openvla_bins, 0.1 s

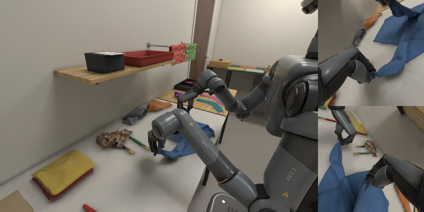R 138 41 776, -1 90 44, -100 -2 1, 0, tips 14 38 124, 24 51 125, 6 51 126, -13 48 121. L -1 196 646, -1 90 43, 32 41 -85, 0, tips 14 -36 124, 24 -50 125, 6 -53 126, -13 -47 121. Base. Camera 1317, 2 -90 -43

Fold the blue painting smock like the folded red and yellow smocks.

128 129 128 128 128 128 0 128 128 128 128 128 128 128 128 128 128 128 128 128 128 128 128 128 128 0 128 128 128 128 128 128 128 128 128 128 128 128 128 128 128
